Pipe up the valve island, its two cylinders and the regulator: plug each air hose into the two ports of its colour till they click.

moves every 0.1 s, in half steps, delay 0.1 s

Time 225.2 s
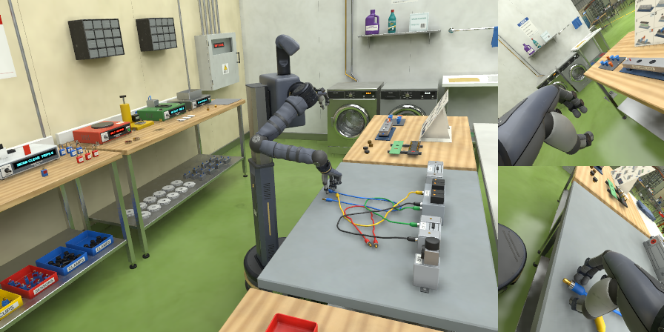C519 R582691689500600500568500573024t515526624i524566625m506566625r490540566l478539559e501631707 L620633917527594522436535432033t515477624i523429625m506430626r490460566l479461559e525642903

Rt500505500i500495500m500495500
Rt500505500i500495500m500495500
Ri500495500m500494500
Rt500506500i500495500m500494500
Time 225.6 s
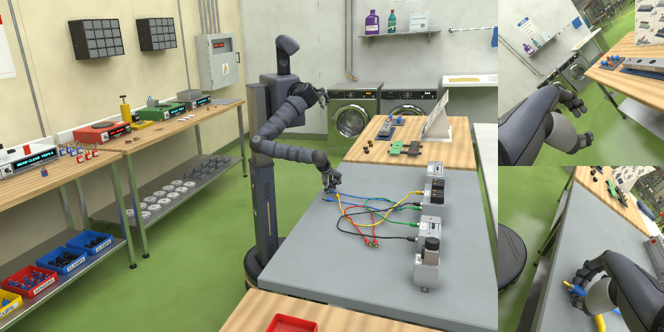C519 R582691689500600500568500573014t515530625i524559625m506560626r490540566l478539559e501631707 L620633917527594522436535432033t515477624i523429625m506430626r490460566l479461559e525642903

Rt500501500i500494500m500500499 L500500500
Rt501507498i499497499m500497498 L501500499
Rt502518494i498493497m499492496r500500498l500500498
Rt503529489i497489495m499487494r500500497l501500497
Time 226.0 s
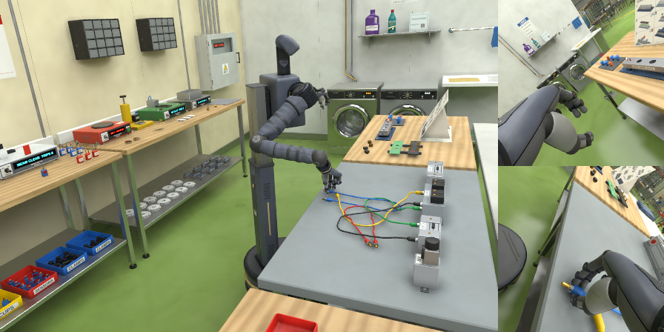C519 R582691689500600500568500573012t515530625i524557626m507558625r490540566l478539559e501631707 L620633918527594522435535432033t515477624i523429625m506430626r490460566l479461559e525642903

Rt504530487i497487494m499486493
Rt503530488i497486494m499486493r500500497l501501497
Rt503529488r500500497
R501498499l500500498
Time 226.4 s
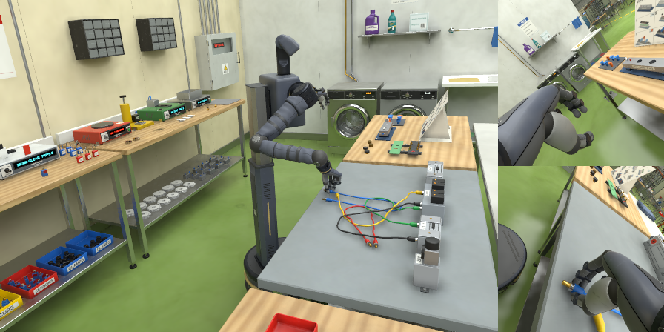C519 R582691689500600500568500573010t515532624i524557625m507558625r490540562l479540556e501631707 L620633917527594522436535432033t515477624i523429625m506430626r490460566l479461559e525642903

R504480496r500500497l500500498
R509456492500502500500
R521430478500508500500r500501497l500501498
R532416464499514499500e516504474
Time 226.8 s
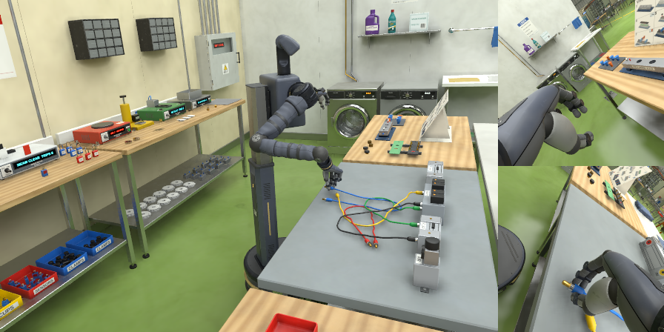C519 R583684688500600500569500572010t515532624i524557625m507558625r490540559l479540553e501630706 L620633917527594522436535432033t515477624i523429625m506430626r490460566l479461559e525642903

R540420449499530496500e527526488
R546434438496548493500r499501498l500501499e526526492
R549450432493556493500e522518491
R549462430492556491500
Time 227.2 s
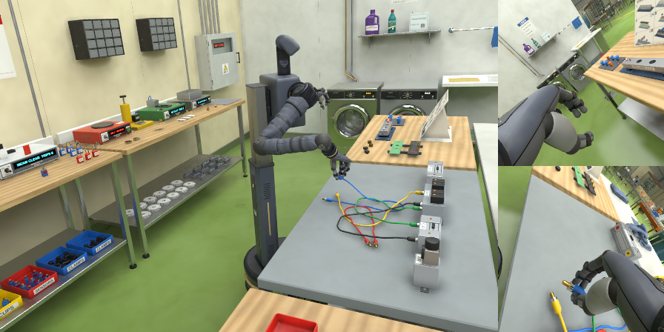C519 R593668676503600497586499551010t515532624i524557625m507558625r490542557l478541552e505633702 L620633917527594522435535432033t515477624i523429625m506430626r490460566l479461559e525642903

R549470430490554490500r500502499l500500499
R551476431490554490500
R553482434491556487500 L500500500
R553484437492556486500
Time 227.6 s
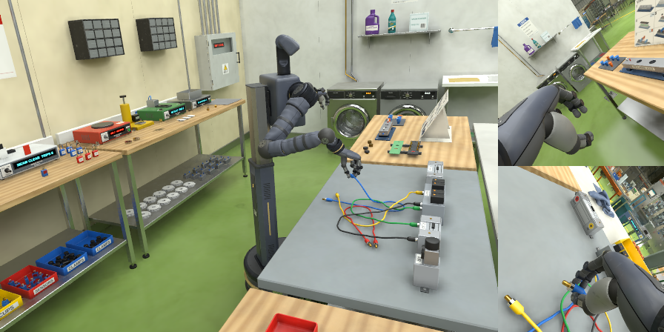C519 R603662660507599489599494512010t514532624i524557625m507558625r490543556l478542551e511637699 L620633917527594522436535432033t515477624i523429625m506430626r490460566l479461559e525642903

R550488445492554486500e548546507
R550492451493554484500e548542507
R550494459495554483500e550542513
R546496468496554481500
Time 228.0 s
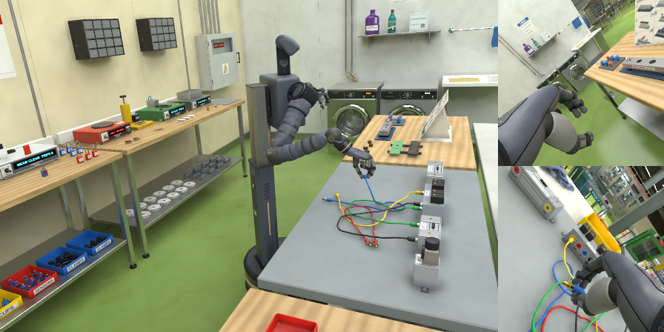C519 R615659648513597481595482472010t514532624i524557625m507558625r490543556l478542551e521645699 L620633917527594522435535432033t515477624i523429625m506430626r490460566l479461559e525642903

R543498476501554480500
R542500483504554480500
R537502490508552482500
R533504494509552481500
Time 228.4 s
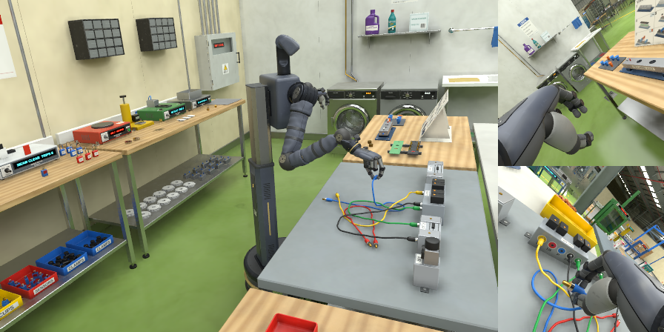C519 R624659643518596477573471438010t514532624i524557625m507558625r490543556l478542551e536656705 L620633917527594523436535432033t515477624i523429625m506430626r490460566l479461559e525642903

R528508495512552481500
R526510495513550482500
R524510494516550482500
R524512491519550482500
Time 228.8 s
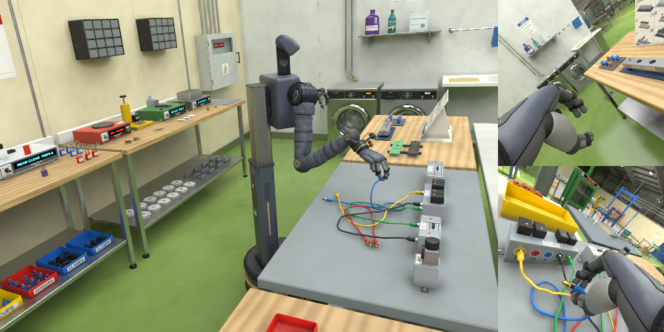C519 R630661642523595478539471413010t514532624i524557625m507558625r490543556l478542551e554664716 L620633917527594522436535432033t515477624i523429625m506430626r490460566l479461559e525642903

R527516485519550482500
R529518481519550485500
R529522478519550485500
R531524474519550485500e583484510
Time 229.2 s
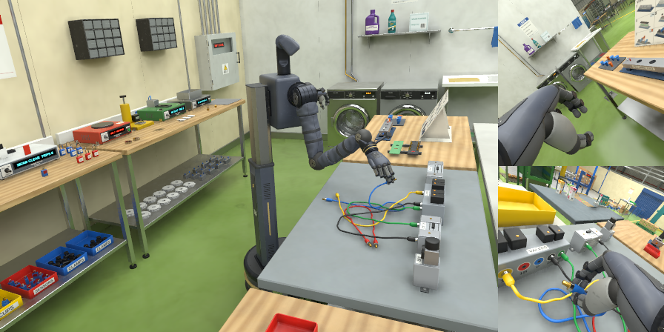C519 R636664639528594483500482402010t514532624i524557625m507558625r490543556l478542551e575665723 L620633917527594522436535432033t515477624i523429625m506430626r490460566l479461559e525642903

R529532473519552485500e578480504
R529536476516550485500
R523538481512536489500
R516534488507522493500
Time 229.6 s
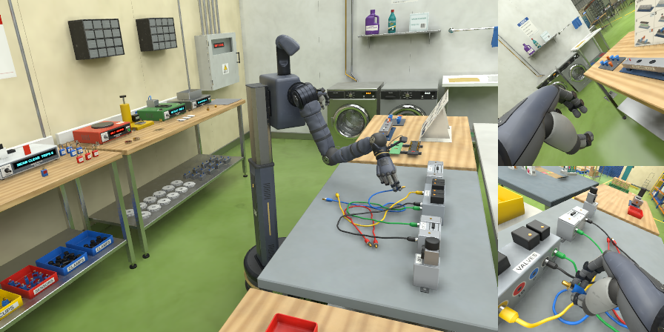C519 R643671634533593484464497407010t515532624i524557625m507558625r490543556l478542551e592661725 L620633917527594522435535432033t515477624i523429625m506430626r490460566l479461559e525642903

R507522493503512497500
hold
R500500500
hold
